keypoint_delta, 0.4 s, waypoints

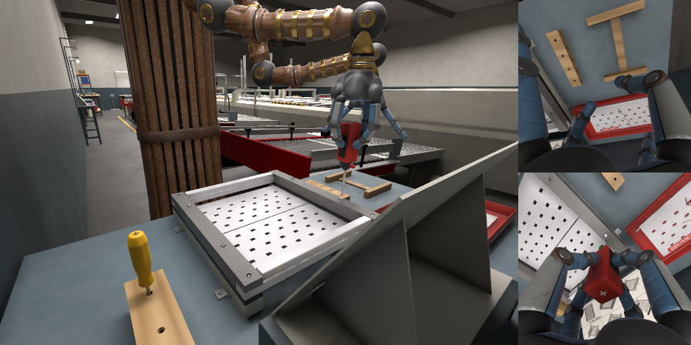R 249 141 663, -3 100 3, 55 4 -83, 35, tips 0 -26 178, 26 4 178, -5 28 178, -28 -2 179. L 400 183 934, 0 100 0, 43 0 90, 54, tips 0 37 178, 143 0 160, 0 -36 179, -140 0 163. Base. Camera 420, 0 33 94, 100 0 0

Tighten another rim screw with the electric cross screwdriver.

R504502517506502481490500507t502523487i469500480m501467479r534499479 L501500501500500503498500494t500500500i505500495m500499500r494500494 B500500500
